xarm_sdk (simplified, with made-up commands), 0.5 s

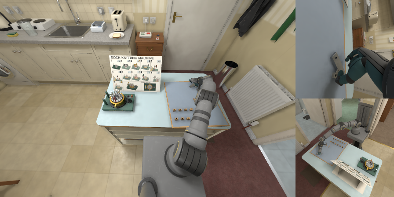R 672 -257 27, 29 -37 -88, 79 62 0, 21, tips 14 16 91, 14 63 92, 6 36 63. Base. Camera 13 160 699, 58 1 -81, 2 -100 0
arm.set_servo_cartesian([672.4, -256.8, 27.3, -179.8, 28.2, 128.2])
arm.set_gripper_position(223)
arm.move_thumb(13.8, 15.9, 91.0)
arm.move_index(13.8, 63.1, 91.8)
arm.move_middle(5.6, 36.2, 62.6)
base.move(0.0, 0.0, 0.0)

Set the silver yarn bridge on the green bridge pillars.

arm.set_servo_cartesian([672.5, -254.4, 24.3, -179.8, 28.2, 128.1])
arm.set_gripper_position(219)
arm.move_thumb(14.1, 15.4, 90.4)
arm.move_index(13.8, 63.0, 91.9)
arm.move_middle(5.6, 36.2, 61.8)
